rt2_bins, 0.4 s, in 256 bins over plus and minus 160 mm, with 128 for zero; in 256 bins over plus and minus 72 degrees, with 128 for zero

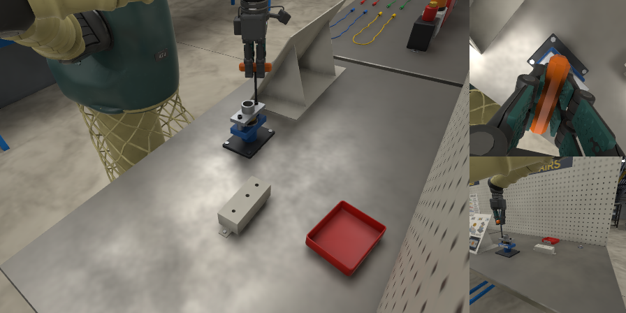R 605 -36 1079, 0 0 -100, 44 -90 0, 17. Base. Camera 1014 -677 1458, -46 58 -67, 82 57 -6

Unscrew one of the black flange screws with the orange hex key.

0 128 128 128 128 128 175 255 128 128 128
